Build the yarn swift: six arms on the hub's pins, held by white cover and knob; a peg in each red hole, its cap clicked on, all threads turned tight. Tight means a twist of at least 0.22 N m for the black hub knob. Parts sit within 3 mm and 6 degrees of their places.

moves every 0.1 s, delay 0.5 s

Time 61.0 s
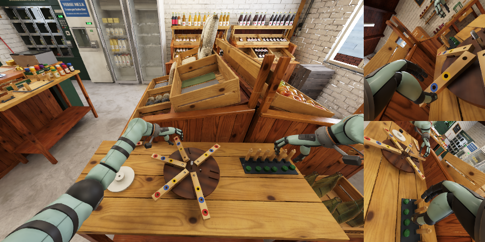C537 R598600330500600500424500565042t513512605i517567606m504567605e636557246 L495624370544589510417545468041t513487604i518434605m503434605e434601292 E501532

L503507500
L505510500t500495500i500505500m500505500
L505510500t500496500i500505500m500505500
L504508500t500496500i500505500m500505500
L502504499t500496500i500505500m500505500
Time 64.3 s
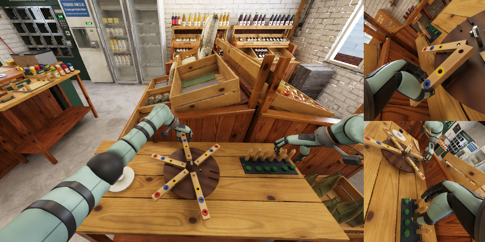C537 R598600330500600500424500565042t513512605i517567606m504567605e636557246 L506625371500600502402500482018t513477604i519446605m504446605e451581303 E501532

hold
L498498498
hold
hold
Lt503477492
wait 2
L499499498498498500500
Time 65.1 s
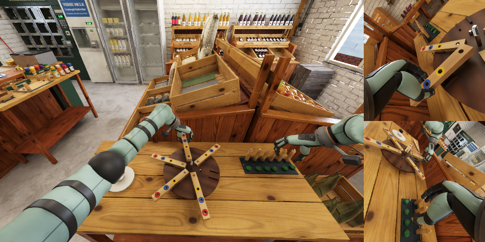C537 R598600330500600500424500565042t513512605i517567606m504567605e636557246 L506625371500600502402500482018t513477604i519446605m504446605e451581303 E501532

L499499498497497500500
L499499499
L499499499500499500500
L499501498
L498503497
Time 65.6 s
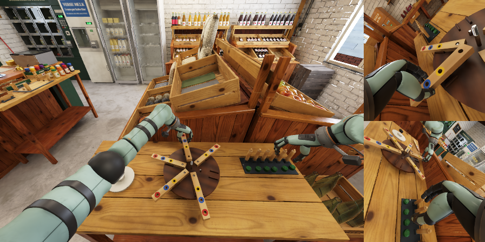C537 R598600330500600500424500565042t513512605i517567606m504567605e636557246 L505625371500600502402500481018t514477604i519446605m504446605e451581303 E501532

L498504498
L499504498
L500504498
L499504498
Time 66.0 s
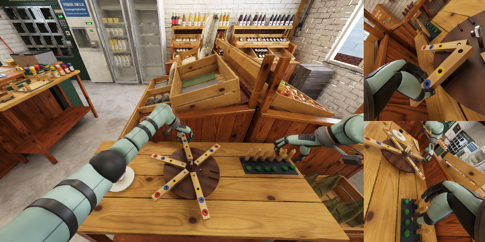C537 R598600330500600500424500565042t513512605i517567606m504567605e636557246 L506626371500600500402499478018t514477604i519446605m504446605e452580303 E501532

L499503498
L499503498
L499501498
hold
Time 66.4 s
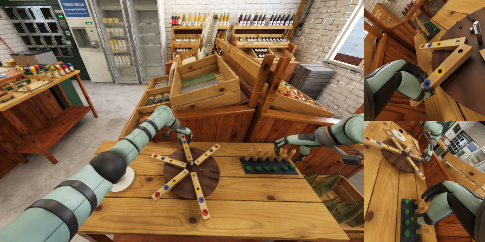C537 R598600330500600500424500565042t513512605i517567606m504567605e636557246 L505628371499600500402499478018t514477604i519446605m504446605e452581303 E501532

hold
hold
Lt502488497i499508497m500504498
Lt499500500i500501500m500501500
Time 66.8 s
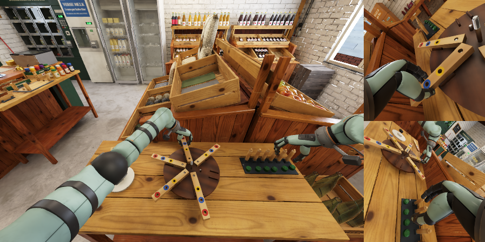C537 R598600329500600500424500565042t513512605i517567606m504567605e636557246 L506631371500600499402499479018t514477604i519446605m504446605e453581303 E501532

Lt500501500i500499500m500499500
L498496498t500501500i500498500m500498500
L497487498500498499500t500501500i500498500m500497500
L493478499500494499500t500502500i500497500m500497500
L478478501500485500500t500508500i500491500m500492500
L462484503500476500500t500508500i499490500m500491500
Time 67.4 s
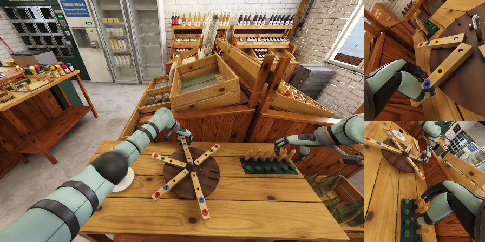C537 R598600329500600500424500565042t513512605i517567606m504567605e636557246 L506631371500600500402499478021t513479605i519446606m504445605e453581303 E501532

L452492505500471500500
L448498506500470500500t499503500e458510490
L448500506500470500500m499498500
L448501506500470500500
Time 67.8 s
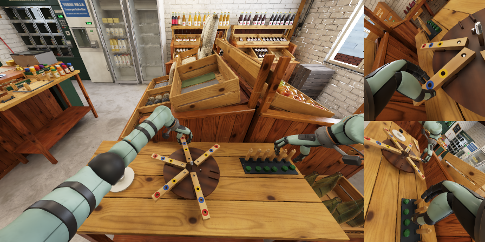C537 R598600330500600500424500565042t513512605i517567606m504567605e636557246 L501624372500600500406500467028t513482605i519441606m504441605e445584302 E501532

L448504506500470500500
L448506506500470500500
L448509506500470500500
L449511506500470500500
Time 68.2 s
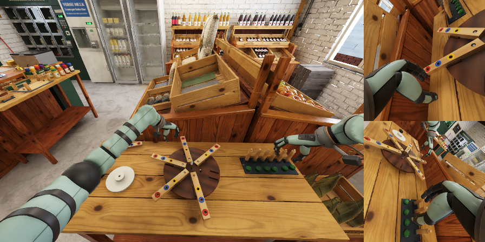C537 R598600330500600500424500565042t513512605i517567606m504567605e637557246 L480622375500600500429500429042t513488605i518434606m504434605e426590297 E501532

L449511507500470501500
L450511506500470501500
L455514505500473500500
L463516504500476500500
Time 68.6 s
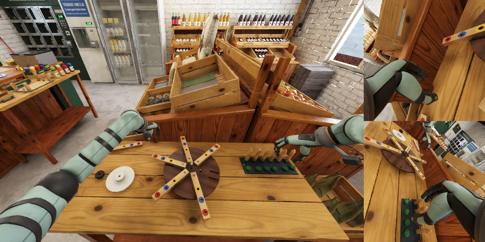C537 R598601330500600500424500565042t513512605i517567606m504567605e636557246 L460625377500600500462500407042t513488605i518434606m503433605e415592291 E501532

L477516502500483501500
L491513500500492501500
L498507499500497501500
hold
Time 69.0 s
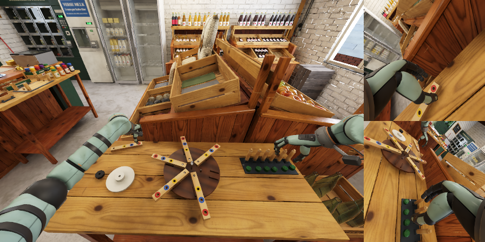C537 R598600330500600500424500565042t513512605i517567606m504567605e637557246 L438630380500600500507500400042t513488605i518434606m503433605e411594288 E501532

L500499499
hold
hold
hold
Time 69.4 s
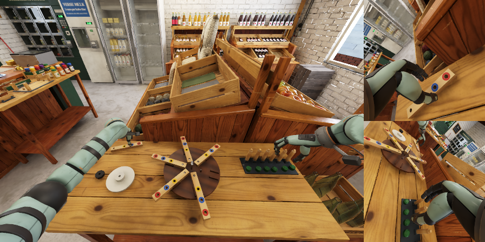C537 R598600330500600500424500565042t513512605i517567606m504567605e637557246 L430637381500600499527499404042t513488605i518434606m503433605e412595288 E501532

hold
L500499500
hold
L500498499
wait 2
L499505499t500494500i500505500m500505500
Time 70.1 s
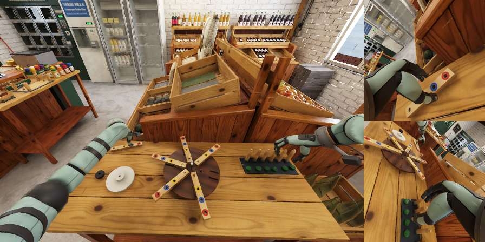C537 R598600330500600500424500565042t513512605i517567606m504567605e637557246 L430637382500600500528500404042t513488605i518434606m503433605e413595288 E501532

L499512500
L500513500i500506500m500505500
L499512499t500495500i500506500m500505500
L499508499t500495500i500506500m500505500
L499504499i500506500m500505500
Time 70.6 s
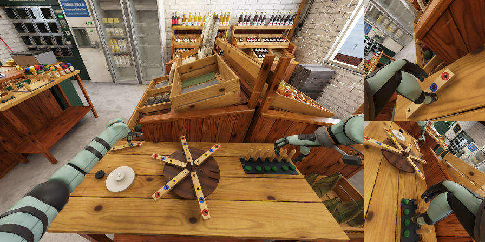C537 R598600330500600500424500565042t513512605i517567606m504567605e637557246 L430638382500600500528500404042t513488605i518434606m503433605e413596288 E501532

L500501499t500495500i500506500m500505500
Lt500495500i500506500m500505500
Lt500500499i500501500m500505500
Lt500495498i500505498m500502499
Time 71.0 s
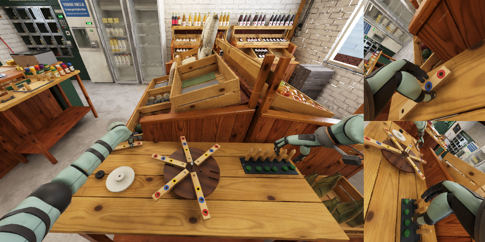C537 R598600330500600500424500565042t513512605i517567606m504567605e637557246 L430644382500600499528499404027t513481605i518442606m503441605e415597288 E501532

L499500498t501484495i499510496m500503498
Lt503475492i499515494m501505497
Lt503474491i499516494m501507497
hold
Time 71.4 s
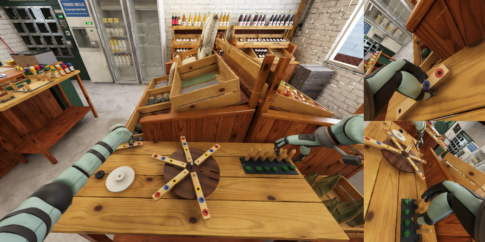C537 R598600330500600500424500565042t513512605i517567606m504567605e637557246 L430645382500600500528500404021t513479605i518445606m503445606e415597288 E501532

hold
hold
L501488499501501499500
L504476497501502499500
